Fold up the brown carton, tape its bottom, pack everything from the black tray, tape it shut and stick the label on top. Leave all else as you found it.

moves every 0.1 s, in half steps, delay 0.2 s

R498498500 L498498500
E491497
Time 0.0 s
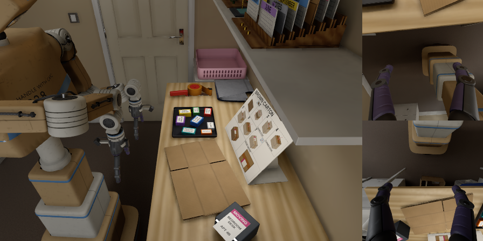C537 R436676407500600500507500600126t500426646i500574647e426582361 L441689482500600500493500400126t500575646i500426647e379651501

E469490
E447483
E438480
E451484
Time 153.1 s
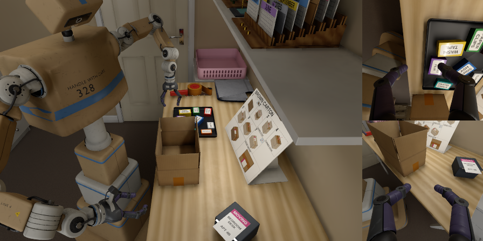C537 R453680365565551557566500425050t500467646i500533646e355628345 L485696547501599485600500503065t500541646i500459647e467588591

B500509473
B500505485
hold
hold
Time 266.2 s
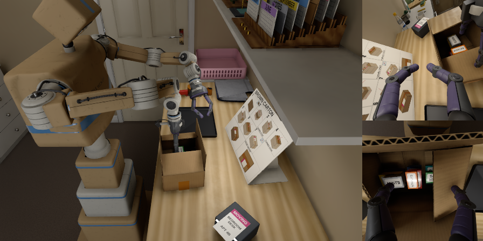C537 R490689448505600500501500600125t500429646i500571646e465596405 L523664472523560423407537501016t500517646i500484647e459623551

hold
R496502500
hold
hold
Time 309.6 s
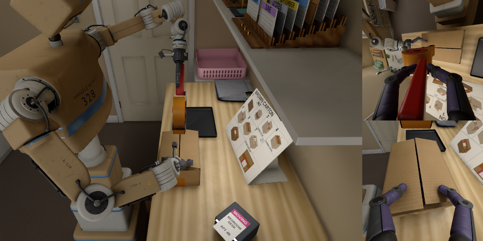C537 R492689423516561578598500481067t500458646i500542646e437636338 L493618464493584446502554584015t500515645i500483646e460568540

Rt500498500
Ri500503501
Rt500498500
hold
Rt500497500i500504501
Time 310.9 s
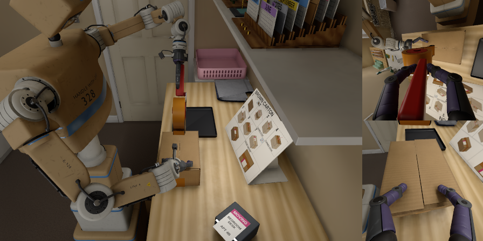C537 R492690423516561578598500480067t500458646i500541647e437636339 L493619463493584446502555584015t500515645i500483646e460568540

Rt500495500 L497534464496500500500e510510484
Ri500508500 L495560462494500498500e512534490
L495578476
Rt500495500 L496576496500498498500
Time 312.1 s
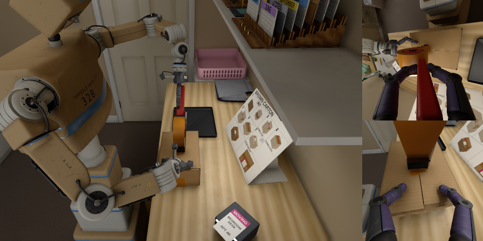C537 R492690423516561578598500480071t500456646i500544647e437636339 L493642463495589454502546589015t500516646i500484645e463575538

L497502564
Ri500505500 L497502562
L499500560500500500500t500473486i500536477
L499500560e479492526
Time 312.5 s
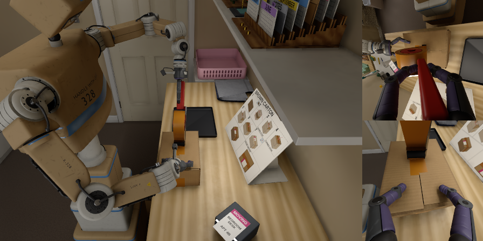C537 R492690423516561578598500480071t500456646i500544647e437636339 L493643476494589454502546589015t500516647i500485644e458576547

L499500560
L499498560500500500500
Ri500504500 L499500560
Rt500496500 L499500562500500500500
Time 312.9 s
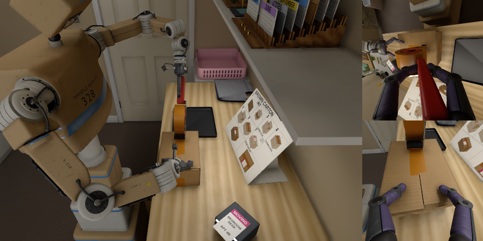C537 R492690423516561578598500480071t500456646i500544647e437636339 L493643489494588452502548588015t500516647i500485644e453576554

L499498560494500500500
Rt500496501 L499498558484500500500
L499498556474500501500
L499500556464500501500
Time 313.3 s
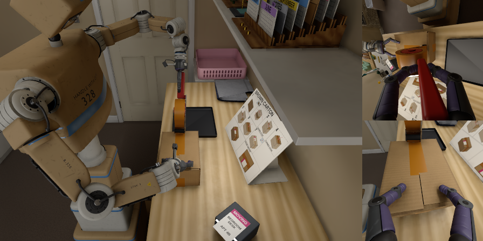C537 R492690423516561578598500480071t500456646i500544646e437636339 L494644502494585447502553585015t500517647i500485644e447577560

Ri500503501 L499510554464500501500
Rt500501500i500497500 L499528548470500501500
Rt500505500i500490500 L499544538476500501500
Rt500508499i500487499 L499550524480500500500
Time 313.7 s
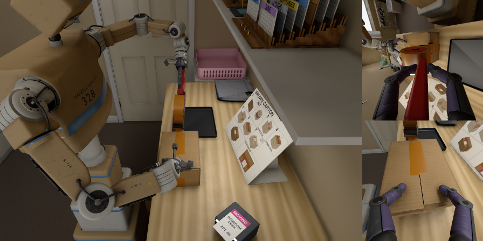C537 R492690423515561578598500481071t500456646i500544647e437636339 L494647513493570429502571570015t500515646i500484645e443582564

L498544508480500500500
Rt500506500i500492500 L496528496478500500500
Rt500503500i500498500 L496516486476498499500
Rt500502500i500501500 L498506482478498498500
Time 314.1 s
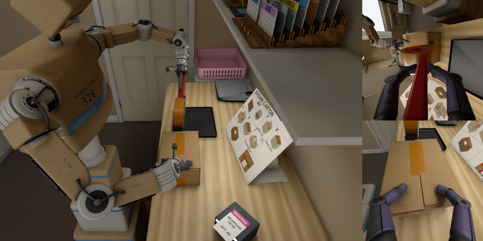C537 R492690423515561578598500481062t500458646i500537646e437636339 L494656516493559420501581559015t500515646i500483646e447589561

Rt500501500i500502500 L498506480480500500500
L496514480484502500500i500534478
Ri500503501 L496518480
Rt500499500 L496514482
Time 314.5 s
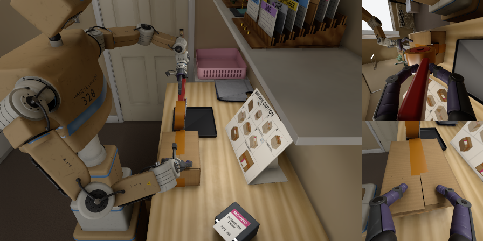C537 R492690423515561578598500481063t500458646i500538646e437636339 L494661515493553415501585553016t500520646i500488645e448593559

L494502490492500500500
Ri500504501 L494490498500500500500
L496478504508500500500
L496466510514500500500
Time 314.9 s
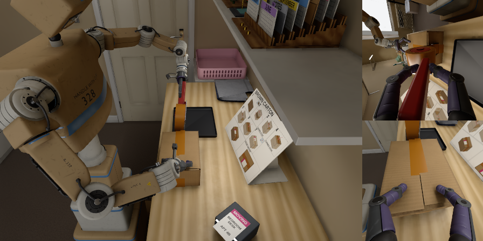C537 R492690423516561578598500480063t500458645i500537646e437636338 L494662515493555417501583555016t500519646i500487645e448593559

L496444508518500500500
L494416498518500500500
L494392480516500500500
L495382464516500500500e488436506
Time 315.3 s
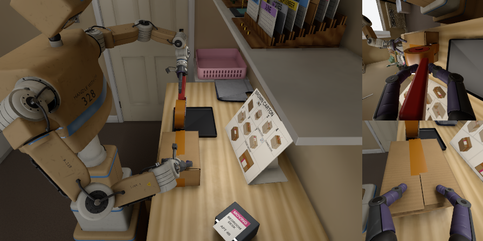C537 R492690423516561578598500480063t500458645i500537646e437636339 L494652517494566425501575566016t500518646i500486645e445585563

R494498498 L495382452518502500500e498428494
R494486500 L495386440520502500500e506420480
R484472514496504500500 L495400432522502498500e509420472
R469456535492510500500t500499500i500503500 L494420426526502491500e515430464
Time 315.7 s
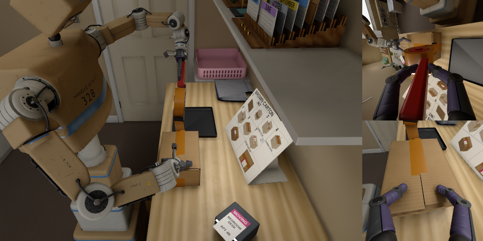C537 R492690423515562577598500480065t500458646i500540647e436637338 L494629509494577436502564577016t500518646i500486645e443570563

R445462555488516500500 L486452420530500489500e521448460
R430478576486520502500 L476476408534496491500e533458447
R422488586484522500500 L474498401536488497500e546458425
R420490588486522494500 L480520396536478505500e556456399
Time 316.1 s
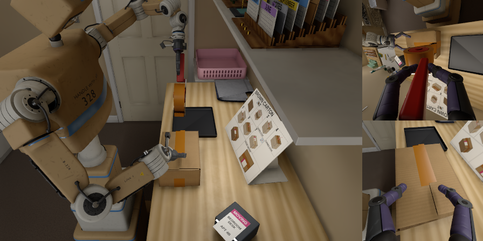C537 R482683434522568570596499470069t500457646i500542647e433640341 L492618492499590456505544590016t500517646i500485645e446558555

R424492584490516488500 L488528414528476509500e550468397
R424492582496510482500 L495524438518480510500e538486417
R430494576501502476500e467522527 L499516466510486506500
R437494567513494474500e482508504 L498506486504492502500
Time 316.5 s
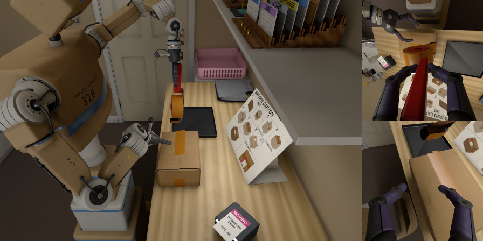C537 R467682452535570562591490460069t500457646i500543647e426649354 L490624475499597477489523597016t500517646i500485646e456551535

R455496557523486475500e494502496
R483496550530480487500e504498498
R503500558530478501500e520494516
R518504570522480516500e541486543
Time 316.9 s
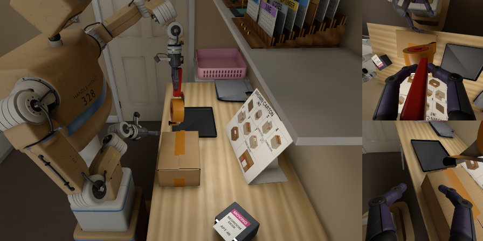C537 R457681466538556573592483465069t500457646i500543647e424650356 L490626474499598479485521597016t500517646i500485646e458551532

R524508572512482522500 L498494500498500500500
R519506556502488518500
R513504536498492512500
R506500514
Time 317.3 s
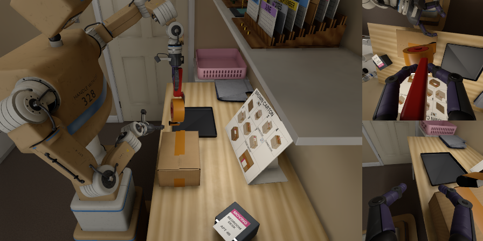C537 R461683481522552582597498476069t500457646i500543647e431647367 L490626474498598478485521597016t500517646i500485646e458551532

R502498500500498502500
hold
hold
hold
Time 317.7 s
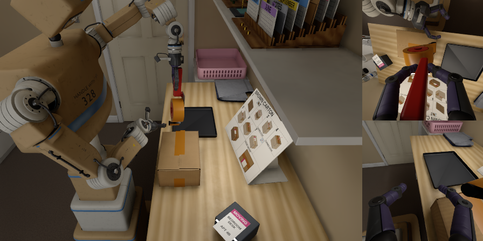C537 R462683482520553582597500477069t500457646i500543647e433646369 L490625474498598478485521597016t500517646i500485646e458551532

hold
hold
R500498498
hold
hold
